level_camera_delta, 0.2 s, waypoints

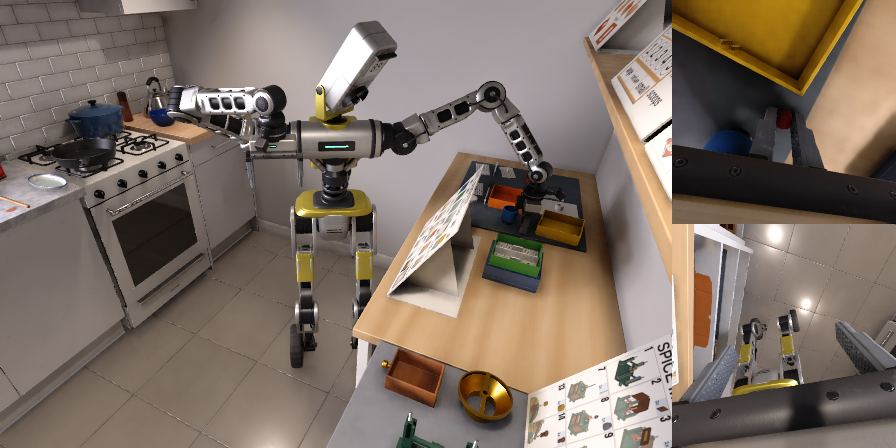R -152 448 913, 0 100 0, -100 0 -7, 110. L 651 726 1131, 0 100 0, -32 0 -95, 17. Base. Camera 1632, 0 53 85, 100 0 0

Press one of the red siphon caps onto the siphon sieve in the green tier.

R501500500 L500488499500501500483
